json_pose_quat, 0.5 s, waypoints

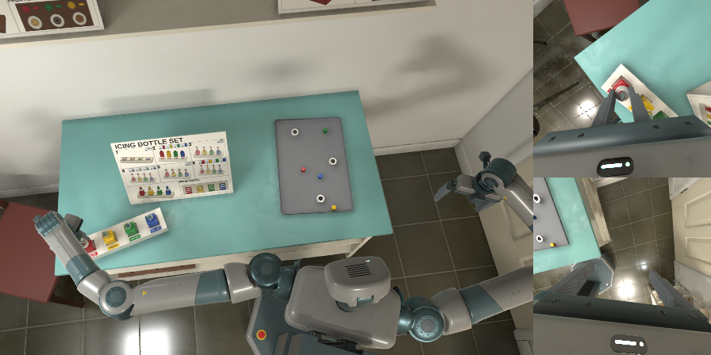R 480 -319 320, 0 0 -100, 0 -100 0, 128. L 36 927 105, 0 0 -100, 100 -2 0, 31. Base. Camera -121 212 1659, 36 8 -93, 27 -96 2
{"right": {"position": [0.480, -0.319, 0.320], "rotation": [0.001, 1.000, 0.000, -0.001], "gripper": 0.128}, "left": {"position": [0.036, 0.927, 0.105], "rotation": [0.001, 0.713, 0.701, 0.001], "gripper": 0.031}, "base": [0.000, 0.000, 0.000]}

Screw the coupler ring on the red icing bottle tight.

{"right": {"rotation": [0.001, 1.000, 0.000, 0.001]}, "left": {"rotation": [0.001, 0.714, 0.700, 0.001], "gripper": 0.046}}
